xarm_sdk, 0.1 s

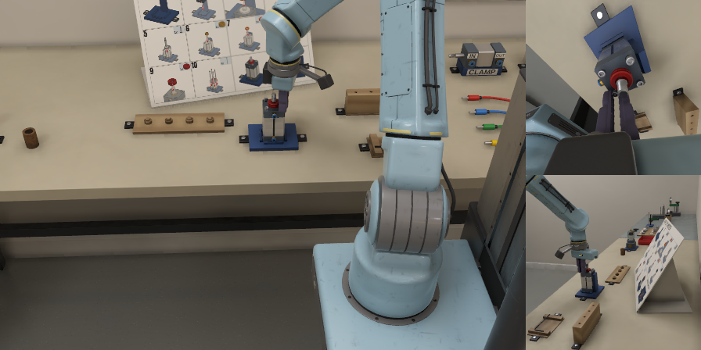R 217 -431 109, 0 0 -100, -26 -97 0, 7. Camera 323 706 901, -4 -75 -66, -100 5 1
arm.set_servo_cartesian([217.3, -430.8, 108.6, -180.0, 0.1, -15.1])
arm.set_gripper_position(85)

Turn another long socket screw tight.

arm.set_servo_cartesian([220.6, -429.7, 108.6, -179.8, -0.4, -40.6])
arm.set_gripper_position(0)
